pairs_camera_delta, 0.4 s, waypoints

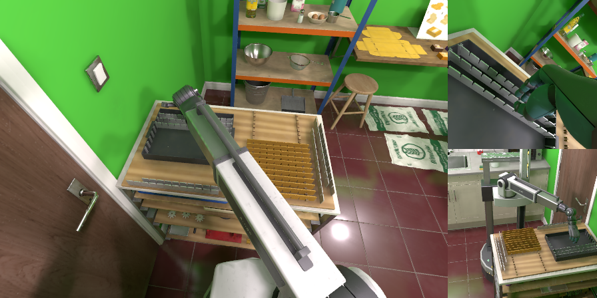R -134 -141 954, -1 60 80, 11 -80 60, 7, tips 15 37 122, 24 58 122, 6 59 123, -8 31 78, -18 32 69. Base. Head 10 53. Camera 1669, 0 -60 -80

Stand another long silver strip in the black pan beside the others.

position x=-2 y=+0 z=+0 grip=-1 thumb thumb_x=+0 thumb_y=+0 thumb_z=+0 index index_x=+0 index_y=+0 index_z=+0 middle middle_x=+0 middle_y=+0 middle_z=+0 ring ring_x=+0 ring_y=+0 ring_z=+0 little little_x=+0 little_y=+1 little_z=+2 | base forward=+2 left=-8 turn_left=+0.0
